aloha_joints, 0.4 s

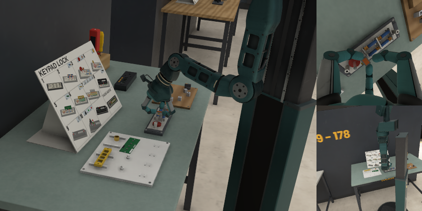R joints 77 -5 105 14 -70 120, 134 -342 54, -30 -21 -93, -88 44 19, 25, tips 0 -24 137, 15 8 134, -19 11 137. Torso joints 817. Base. Camera 1160 766 744, -62 -68 -40, -76 64 9
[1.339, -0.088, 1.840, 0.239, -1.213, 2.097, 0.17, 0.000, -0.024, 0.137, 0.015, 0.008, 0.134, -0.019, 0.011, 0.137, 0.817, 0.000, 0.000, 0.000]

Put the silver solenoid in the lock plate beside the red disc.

[1.336, -0.089, 1.818, 0.235, -1.186, 2.093, 0.07, 0.000, -0.020, 0.135, 0.015, 0.008, 0.133, -0.014, 0.007, 0.133, 0.817, 0.000, 0.000, 0.000]
